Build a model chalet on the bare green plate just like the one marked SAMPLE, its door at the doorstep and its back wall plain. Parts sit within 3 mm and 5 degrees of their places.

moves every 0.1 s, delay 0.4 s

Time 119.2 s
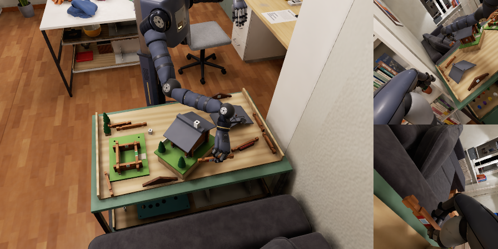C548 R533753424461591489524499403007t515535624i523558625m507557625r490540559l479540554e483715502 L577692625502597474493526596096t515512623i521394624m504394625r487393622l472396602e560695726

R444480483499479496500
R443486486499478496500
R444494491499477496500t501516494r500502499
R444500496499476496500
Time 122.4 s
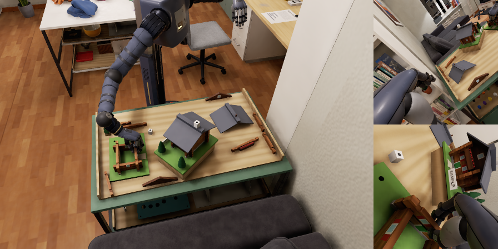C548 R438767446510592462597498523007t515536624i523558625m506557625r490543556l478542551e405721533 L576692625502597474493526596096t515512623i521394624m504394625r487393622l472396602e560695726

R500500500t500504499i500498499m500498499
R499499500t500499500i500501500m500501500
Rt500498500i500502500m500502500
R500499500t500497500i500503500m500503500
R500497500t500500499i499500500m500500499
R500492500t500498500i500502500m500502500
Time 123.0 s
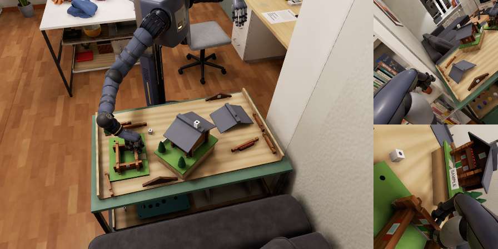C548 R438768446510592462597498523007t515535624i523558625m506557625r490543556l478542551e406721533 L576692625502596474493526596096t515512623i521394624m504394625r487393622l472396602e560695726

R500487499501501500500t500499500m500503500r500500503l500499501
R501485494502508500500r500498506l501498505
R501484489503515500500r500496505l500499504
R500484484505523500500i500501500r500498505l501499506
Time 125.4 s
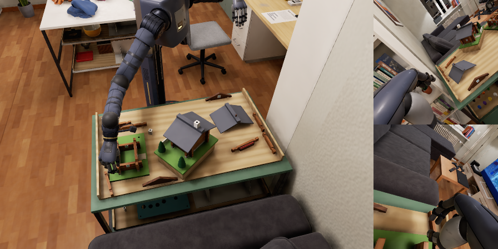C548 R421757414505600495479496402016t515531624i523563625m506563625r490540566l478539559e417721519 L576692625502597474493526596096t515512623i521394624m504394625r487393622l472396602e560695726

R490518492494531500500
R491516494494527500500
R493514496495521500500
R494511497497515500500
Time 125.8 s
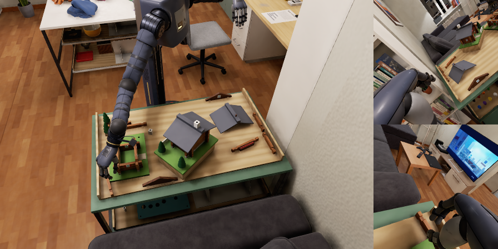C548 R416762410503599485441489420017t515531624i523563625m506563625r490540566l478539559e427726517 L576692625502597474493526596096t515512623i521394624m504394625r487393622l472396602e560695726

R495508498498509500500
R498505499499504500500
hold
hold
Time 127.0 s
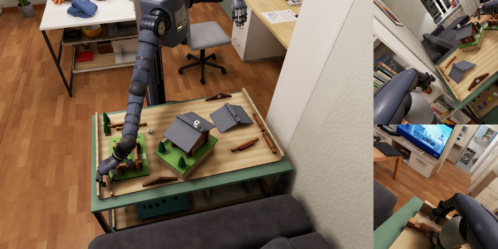C548 R410774406492596475408483464017t515531624i523563625m506563625r490540566l478539559e440723508 L576692625502596474493526596096t515512623i521394624m504394625r487393622l472396602e560695726

Rt501503499i500499499m500498499
Rt501510497i499496498m500496497r500500498l500500498
Rt502516494i499493497m499493496r500500497l501500497
hold
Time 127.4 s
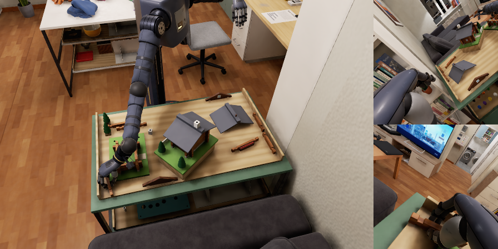C548 R410779405492596475408483464010t515534624i524559626m506559626r490540566l478539559e441723507 L576692625502596474493526596096t515512623i521394624m504394625r487393622l472396602e560695726

Rt502515495i499492498m499492497r500500497l501501498
R500495501r500500497l501500498
R500487501l500500498
R502481501500497500500r500500497l500500498
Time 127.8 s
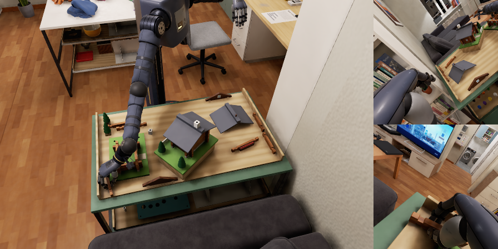C548 R410779405492596475408483464008t515536624i524558625m506558625r490540563l479539557e441723507 L576692625502597474493526596096t515512623i521394624m504394625r487393622l472396602e560695726

R506478503500492500500
R509477506501485499500r500501497l500501498e482510519
R512475508502479499500
R513474510502474499500
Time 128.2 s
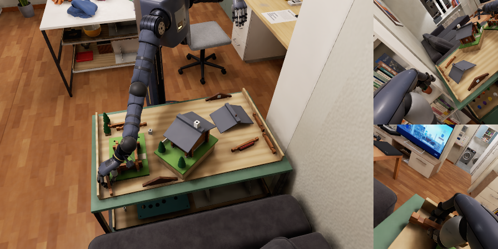C548 R410777406492596475408483464007t515536624i524558625m506558625r490540561l479540555e440723507 L576692625502597474493526596096t515512623i521394624m504394625r487393622l472396602e560695726

R514477513502471498500r500501499l500501498
R515479515502469498500
R516483516501469499500
R516486517501469499500t501515495m500493497r499501499
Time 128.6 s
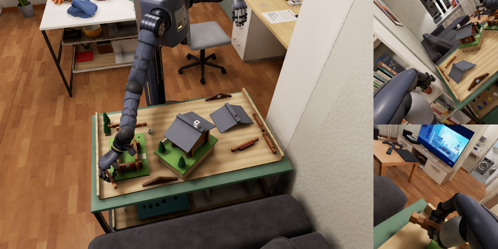C548 R415766408499597475420484442007t515536624i524558625m506558625r490541557l479541552e434727515 L576692625502597474493526596096t515512623i521394624m504394625r487393622l472396602e560695726

R516490518501469499500e470491516
R516494519501469500500
R515499520501470500500
R514503518501474500500
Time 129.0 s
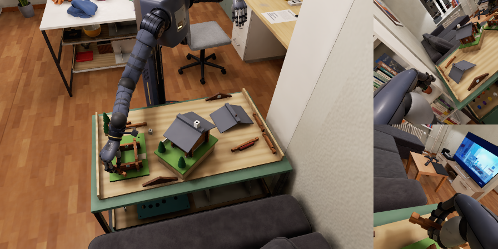C548 R422758415511597480454487412007t515536624i524558625m506558625r490542557l478542551e422729525 L576692625502597474493526596096t515512623i521394624m504394625r487393622l472396602e560695726

R512507516501478500500
R509509513501483499500
R506508510500489499500
R504506507500495500500
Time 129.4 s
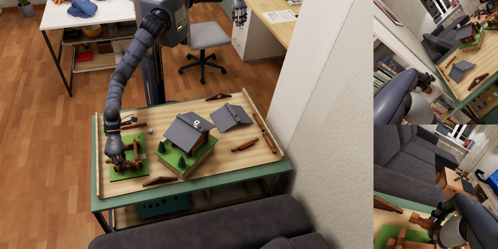C548 R429755424517598488496488401007t515536624i524558625m506558625r490542556l478542551e411725531 L576692625502597474493526596096t515512623i521394624m504394625r487393622l472396602e560695726

R502503503500498500500
hold
R500500500
hold
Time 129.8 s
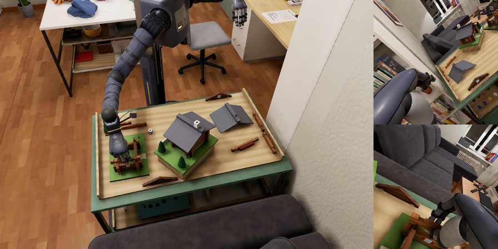C548 R433759429520598492518488402007t515536624i524558625m506558625r490542556l478542551e408724534 L576692625502597474493526596096t515512623i521394624m504394625r487393622l472396602e560695726

R500500500501501499500
R500502500501502497500
R500504500500502497500
R500506501
R500507501
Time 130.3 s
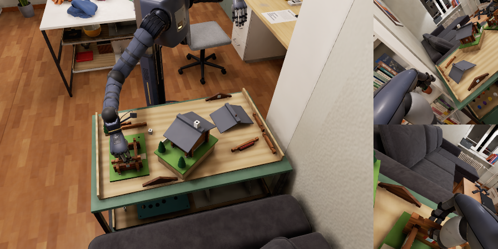C548 R433759429520598492519489402007t515536624i524558625m506558625r490542556l478542551e408724535 L576692625502597474493526596096t515512623i521394624m504394625r487393622l472396602e560695726

R500508500
R500508500
R500506500
R500503500
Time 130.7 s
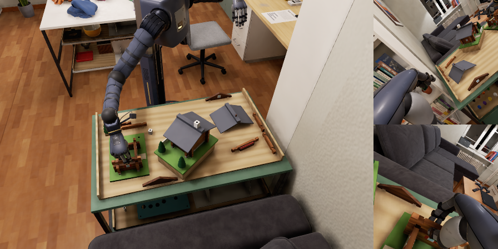C548 R433761429523597492516488402007t515536624i524558625m506558625r490542556l478542551e408725535 L576692625502597474493526596096t515512623i521394624m504394625r487393622l472396602e560695726

R500501500
hold
hold
Rt501508498i499496499m500497499
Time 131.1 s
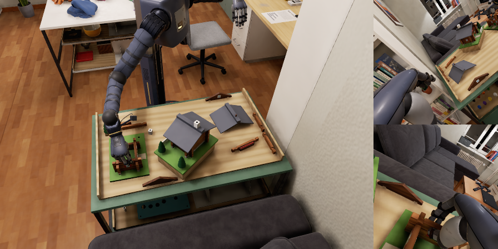C548 R433764430523597493516489402007t515536624i524558625m506558625r490542556l478542551e409726535 L576692625502597474493526596096t515512623i521394624m504394625r487393622l472396602e560695726

R500499500t501500500i500499500m500499500
Rt500499500i500502500m500502500
R500499500t500498500i500503500m500503500
R500498500t500497500i500504500m500504500
R500497500t500501500i500499500m500499500
R500493500t500495500i500506500m500506500r500498502l500499501
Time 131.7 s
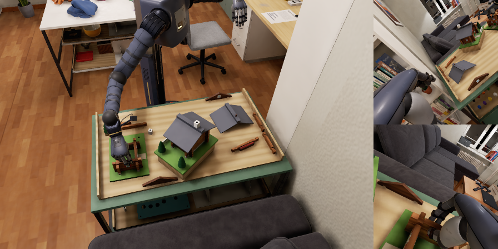C548 R433764430523597492516489402009t515535624i524558626m506558625r490542556l478542551e409726535 L576692625502597474493526596096t515512623i521394624m504394625r487393622l472396602e560695726

R501488501t500495500r500498506l501498505
R509483504l500499504
R519480508l501498504
R530474513500501499500r500500502l500499504
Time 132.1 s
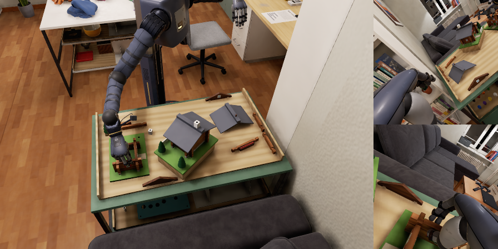C548 R433764430523597492516489402014t515532624i524561626m506561626r490542556l478542551e409726535 L576692625502597474493526596096t515512623i521394624m504394625r487393622l472396602e560695726

R539469517r500500502l501499504
R545465520r500500502l500501503
R548463522499501500500r500500502l501500502
R549463523r500500502
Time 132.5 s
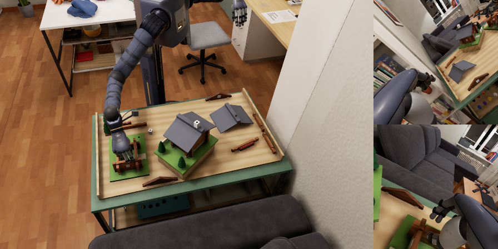C548 R437757431523597492516488402024t515527624i524566626m506567625r490540562l478540555e408725536 L576692625502597474493526596096t515512623i521394624m504394625r487393622l472396602e560695726

R549464523500501500500r500500502
R550466523
R551467524501501500500
R552469525501501501500
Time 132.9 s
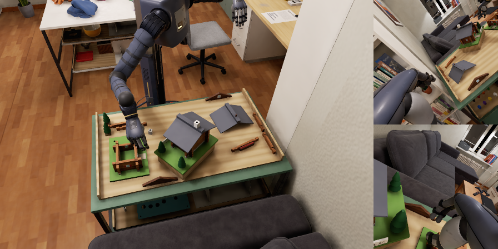C548 R456742439523597491515487402025t515527624i524567626m506567625r490540564l478539559e410726536 L576692625502597474493526596096t515512623i521394624m504394625r487393622l472396602e560695726

R553472525501501502500
R554478527501502501500e522481460
R556485530500502501500
R555497532499502500500
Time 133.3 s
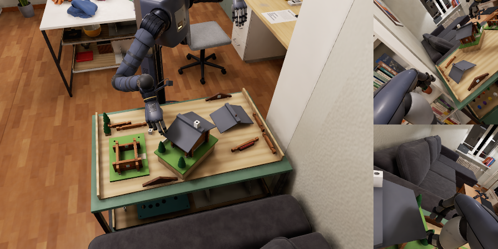C548 R478727449523597490513487402025t515527624i524567626m506567625r490540566l479539560e415725527 L576692625502597474493526596096t515512623i521394624m504394625r487393622l472396602e560695726

R553509533498502498500
R551520533496502497500
R550526533495502496500
R549530533495502495500
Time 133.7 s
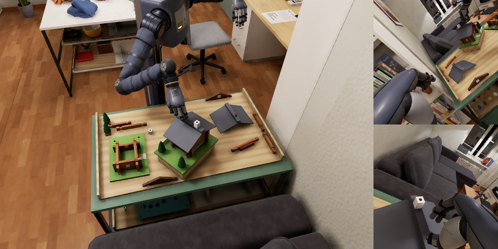C548 R501718461520597490510488401025t515527624i524567626m506567625r490540566l479539560e424718511 L576692625502597474493526596096t515512623i521394624m504394625r487393622l472396602e560695726

R548532533495501495500
R549532533496501496500
R549531533496501496500
R549530533496501496500
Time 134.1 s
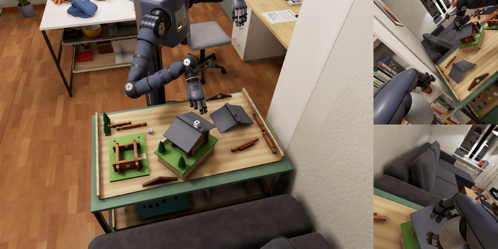C548 R523724474522596483505481402025t515527624i524567626m506567625r490540566l479539560e438719504 L576692625502597474493526596096t515512623i521394624m504394625r487393622l472396602e560695726

R548530532496501497500e540517525
R548530531496501497500e540513526
R549529531497501497500e540511528
R549530532497500497500e541509530
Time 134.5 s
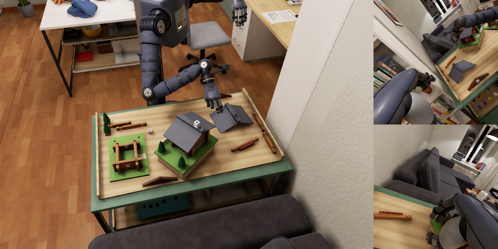C548 R545738488528593476502474403025t515527624i524567626m506567625r490540566l479539560e457731512 L576692625502597474493526596096t515512623i521394624m504394625r487393622l472396602e560695725

R549530531497500498500e541505531
R547530530498501498500e540501531
R544528528499501498500
R538526523499501499500
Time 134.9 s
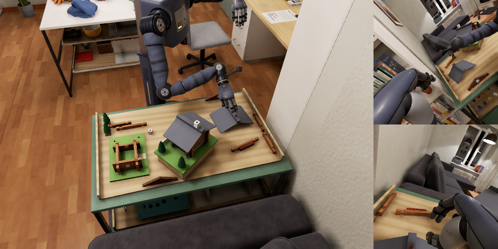C548 R566750501531590470498469405025t515527624i524567626m506567625r490540566l479539560e475737523 L576692625502597474493526596096t515512623i521394624m504394625r487393622l472396602e560695726

R530522518499500499500
R521517512
R512513508
R505507503
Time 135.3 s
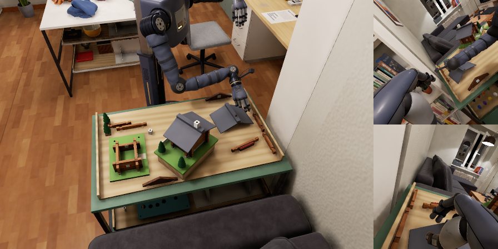C548 R585762513533588466497465406025t515527624i524567626m506567625r490540566l479539560e493738537 L577692625502597474493526596096t515512623i521394624m504394625r487393622l472396602e560695726

hold
hold
hold
hold
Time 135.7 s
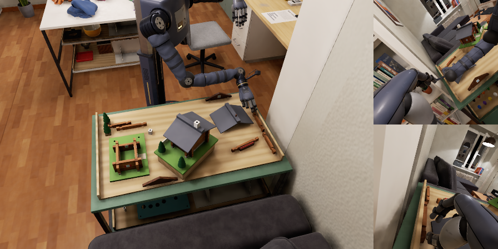C548 R597771520533587465496464407025t515527624i524567626m506567625r490540566l479539560e503735545 L577692625502597474493526596096t515512623i521394624m504394625r487393622l472396602e560695726

R500500500
R501502500500501500500
R501507500500502500500
R501510500
R501511500
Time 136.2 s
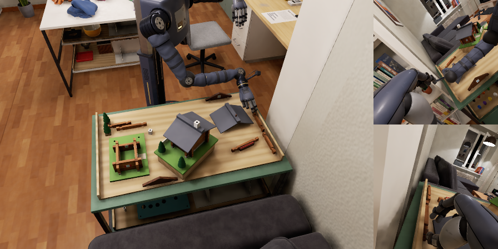C548 R598771520534587465496464407025t515527624i524567626m506567625r490540566l479539560e503735545 L577692625502597474493526596096t515512623i521394624m504394625r487393622l472396602e560695726

R500511500
R500511500
R500510500
R500507500
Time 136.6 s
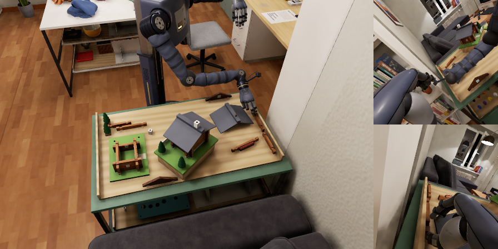C548 R598774520533587464495464407025t515527624i524567626m506567625r490540566l479539560e504735546 L577692625502597474493526596096t515512623i521394624m504394625r487393622l472396602e560695726

R500503500t500505500i500494500m500495500
R499501498
R499501497i500494500m500494500
R500501498t500504500i500495499m500496500
